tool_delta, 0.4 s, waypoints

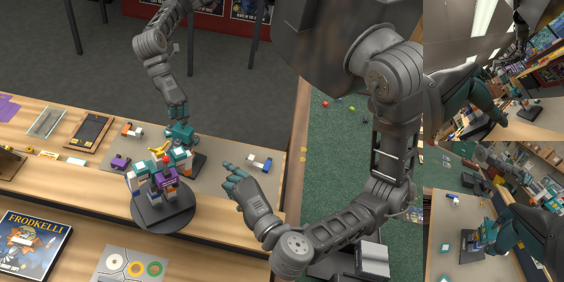R -58 791 787, 2 100 -7, 58 -7 -81, 32, tips 15 15 124, 14 80 125, 7 44 74, -10 40 66. L 93 738 506, -40 64 65, 35 77 -54, 72, tips 15 12 123, 15 -106 124, 6 -43 75, -10 -40 67. Base. Camera 979, 4 75 66, 100 -6 0

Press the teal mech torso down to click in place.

R506495521504501500499t500500500i502498502m500499499r500500500 L501500499t500500500i500500500m500500499r500500500 B500500500
